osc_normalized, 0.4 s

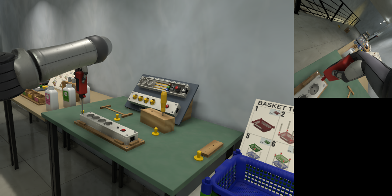R 565 59 231, -5 5 -100, 8 100 4, 34, tips 20 19 104, 15 67 106, 3 65 106, -11 62 102. Base. Camera -215 -688 433, 87 43 -26, 45 -89 5

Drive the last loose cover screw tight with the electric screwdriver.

[-0.003, -0.004, 0.034, -0.007, -0.005, 0.062, 0.53, -0.009, 0.000, 0.006, 0.000, 0.000, 0.000, 0.000, 0.000, 0.000, 0.001, -0.007, 0.000, 0.000, 0.000, 0.000]
